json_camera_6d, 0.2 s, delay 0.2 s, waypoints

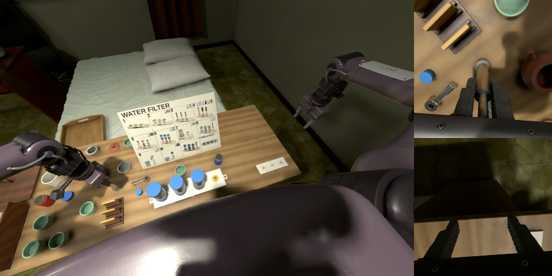R 471 -88 716, 0 54 84, 32 80 -51, 66. L -424 183 602, 0 54 84, -89 -38 24, 19. Base. Camera 1484, 0 -54 -84
{"right": {"position": [0.471, -0.088, 0.716], "rotation": [0.949, -0.265, 0.171, 0.316, 0.798, -0.513], "gripper": 0.066}, "left": {"position": [-0.424, 0.183, 0.602], "rotation": [-0.452, 0.749, -0.485, -0.892, -0.381, 0.243], "gripper": 0.019}, "base": [0.000, 0.000, 0.000]}

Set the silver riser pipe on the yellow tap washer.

{"right": {"position": [0.471, -0.088, 0.716], "rotation": [0.950, -0.261, 0.170, 0.312, 0.800, -0.512], "gripper": 0.066}, "left": {"position": [-0.425, 0.180, 0.598], "rotation": [-0.452, 0.751, -0.482, -0.892, -0.381, 0.243], "gripper": 0.009}, "base": [0.000, 0.000, 0.000]}
